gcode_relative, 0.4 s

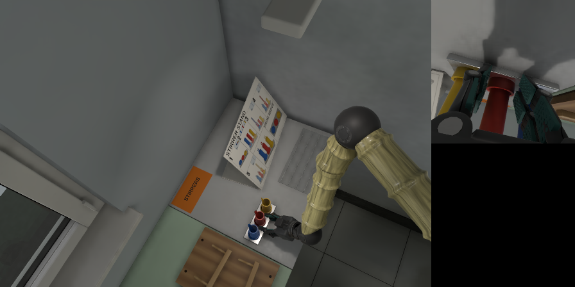R 673 -281 35, 70 1 -72, -2 100 0, 47. Base. Camera 528 32 1467, 33 -34 -88, -86 -49 -13

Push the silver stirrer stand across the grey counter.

G91 G1 X59.2 Y0.5 Z-0.3 A-0.2 B-0.2 C0.0 S47.2
